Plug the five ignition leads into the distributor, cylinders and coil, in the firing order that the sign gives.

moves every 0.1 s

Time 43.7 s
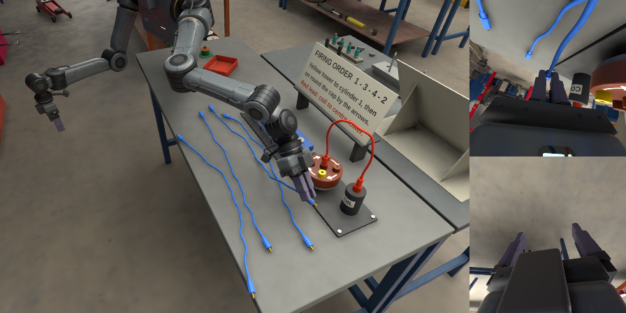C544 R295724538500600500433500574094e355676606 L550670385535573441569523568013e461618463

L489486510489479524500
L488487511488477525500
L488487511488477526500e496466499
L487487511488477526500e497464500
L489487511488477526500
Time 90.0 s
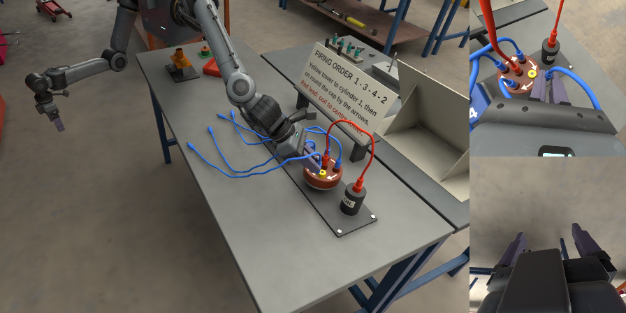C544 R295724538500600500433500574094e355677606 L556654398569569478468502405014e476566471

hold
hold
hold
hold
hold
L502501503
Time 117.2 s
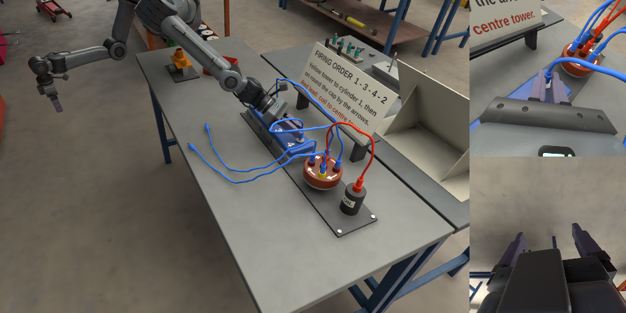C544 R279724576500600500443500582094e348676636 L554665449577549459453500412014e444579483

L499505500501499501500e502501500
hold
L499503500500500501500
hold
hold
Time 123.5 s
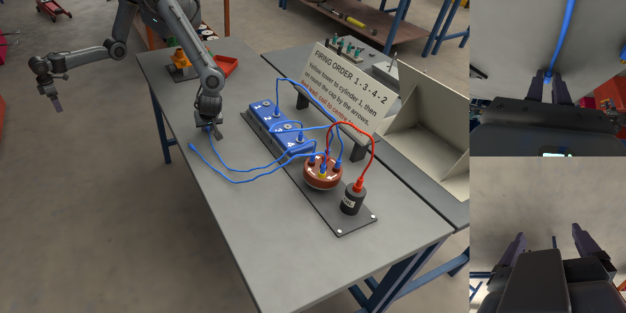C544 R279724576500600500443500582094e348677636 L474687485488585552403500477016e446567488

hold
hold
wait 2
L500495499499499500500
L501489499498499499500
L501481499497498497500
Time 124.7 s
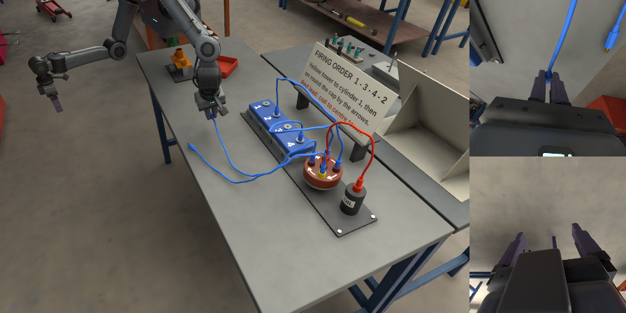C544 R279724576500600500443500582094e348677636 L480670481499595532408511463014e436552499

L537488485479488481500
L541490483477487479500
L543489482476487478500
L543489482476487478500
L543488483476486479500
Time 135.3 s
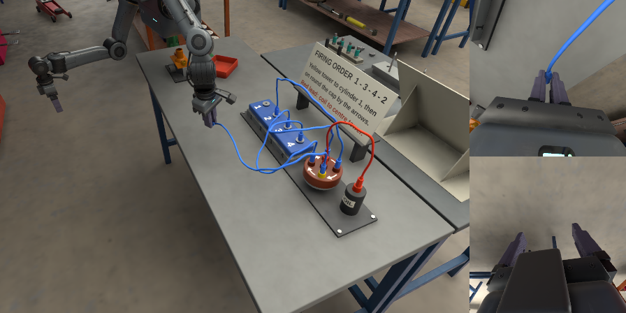C544 R279724576500600500443500582094e347676636 L481667466510599514446517417014e435547503

L544489524487488470500e450504515
L544488524486487470500
L543488525487487471500
L542489525488488472500
L540490524488489474500
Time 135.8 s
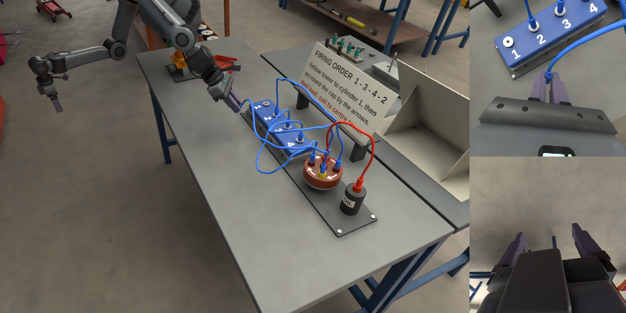C544 R279724576500600500443500582094e347677636 L506660480560580498477515404014e411555507

L538493524489490476500e480536487
L535497523490491479500
L530500520492493483500
L524502516494495487500
L516502512496496492500
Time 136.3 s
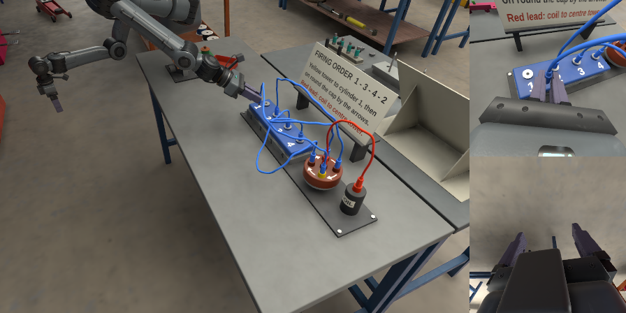C544 R279724576500600500443500582094e348676636 L524659491585553497495502400014e404576499

L510501507498497495500
L505501503
hold
hold
L501501503
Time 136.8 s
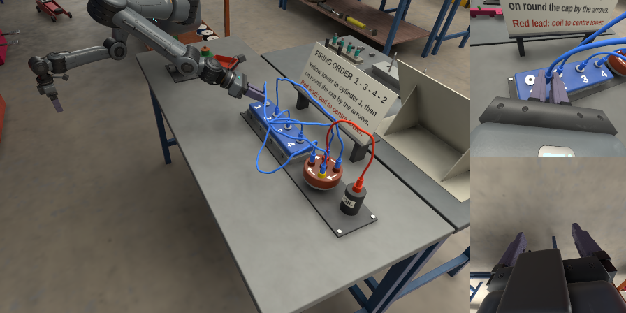C544 R279724576500600500443500582094e348676636 L527659493587549498498500400014e405580497

L503502507
L505504512
L506505515500500499500
L506507517
L505508515e507508493
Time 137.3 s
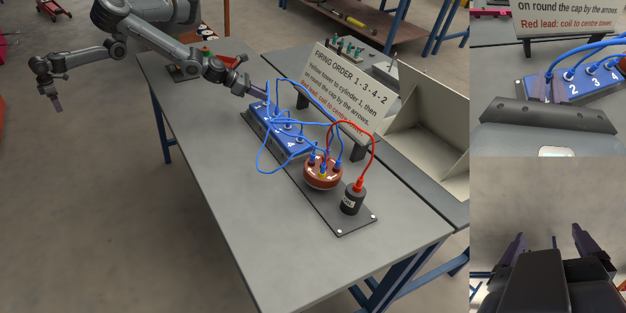C544 R279724576500600500443500582094e348676636 L529662501587548498498500400014e406584495

L503508510
L502508505
L501507502
L500506500499500501500
L499505500
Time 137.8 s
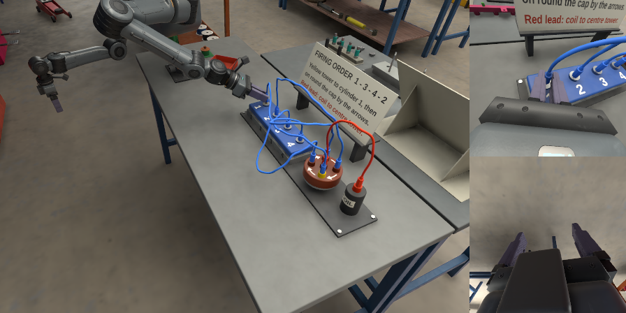C544 R279724576500600500443500582094e348676636 L530665503587549498498499400014e408588493

L499504500
hold
hold
L499505500
L498508501500500502500
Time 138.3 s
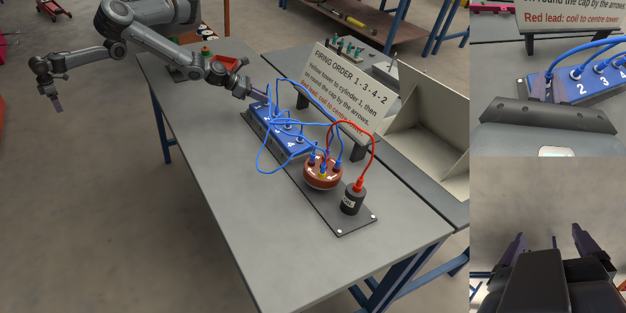C544 R279724576500600500443500582094e348676636 L530666503588548498498499400014e408589492

L497511501500500503500
L496512501501500504500
L496509501
hold
hold
L498505501500500502500
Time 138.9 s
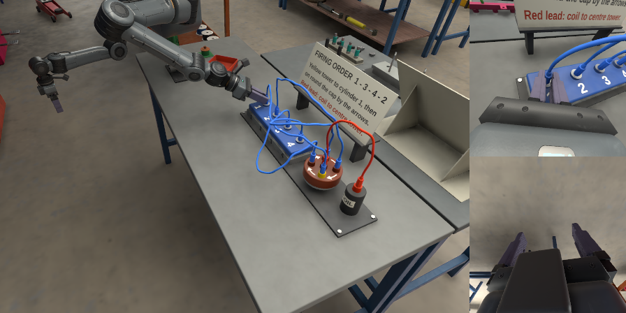C544 R280724576500600500443500582094e348676636 L530668503587549498498500400014e409590492

L499502500500500500510
L499501500500500500508
hold
hold
hold
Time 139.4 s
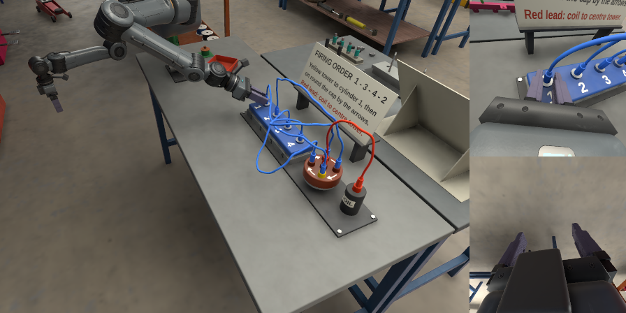C544 R279724576500600500443500582094e348676636 L530668503587549498498500400022e408590492

hold
hold
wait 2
L497497500
L493493500
L486489499
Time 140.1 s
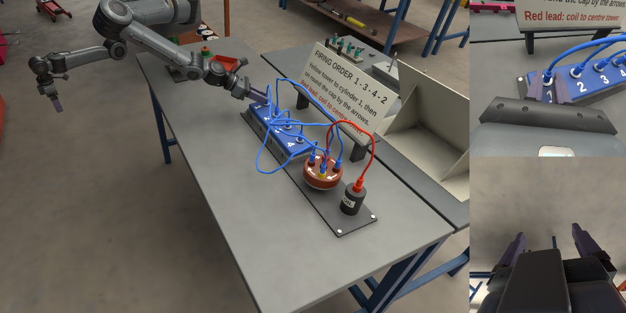C544 R279724576500600500443500582094e348676636 L529666503587549498498500400022e407588493

L481486497500500500540
L477484492500500500540
L474482488500500500540e481473526
L474483484500500500540e484473526
L475484482500499500540
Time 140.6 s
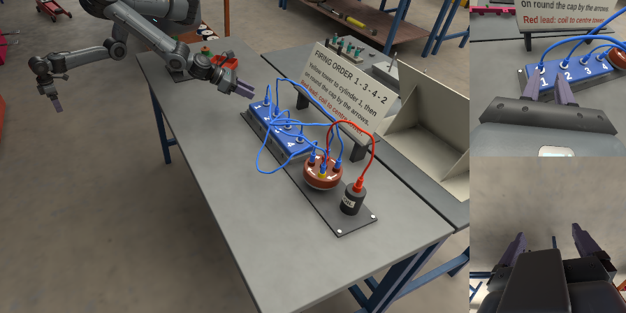C544 R279724576500600500443500582094e347677636 L516657498587549498498499400038e397575506

L478486482500500500540
L482489485500500500540
L487492490500500500528
L492495493
L496497496
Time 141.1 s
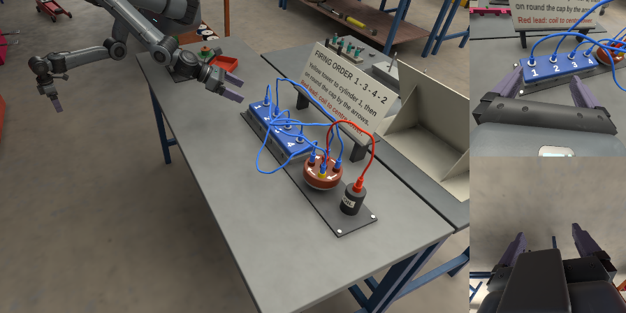C544 R279724576500600500443500582094e347676636 L507652491587549498498499400094e391569515

hold
hold
hold
hold
hold
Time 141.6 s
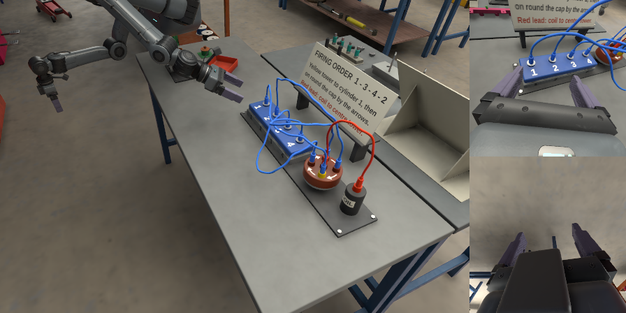C544 R279724576500600500443500582094e348676636 L506651490587549498498499400094e391569516

hold
hold
hold
hold
hold
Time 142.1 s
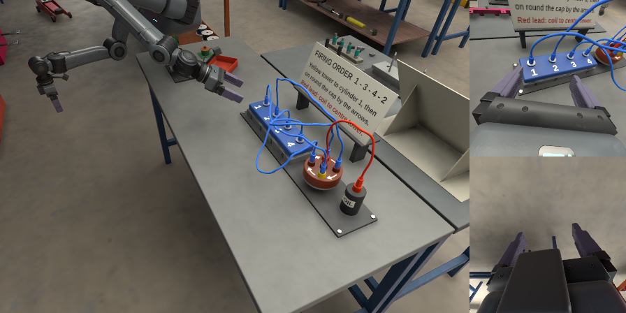C544 R279724576500600500443500582094e348676636 L506651490587549498498499400094e391569516

done
